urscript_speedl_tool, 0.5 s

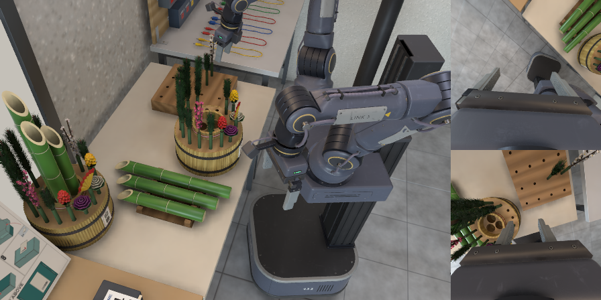R 18 806 1182, -16 98 10, 51 -1 86, 52. L 141 709 541, -3 100 -1, -31 0 95, 110. Base. Camera 1142, 2 74 67, 100 -3 0

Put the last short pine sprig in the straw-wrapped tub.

speedl(in_tool([0.120, 0.141, 0.109, -0.03, 0.30, 0.12]), a=5) # right
rq_move(135) # right
speedl(in_tool([0.000, 0.000, 0.000, 0.00, 0.00, 0.00]), a=5) # left
rq_move(0) # left
set_base([0.000, 0.000, 0.000])
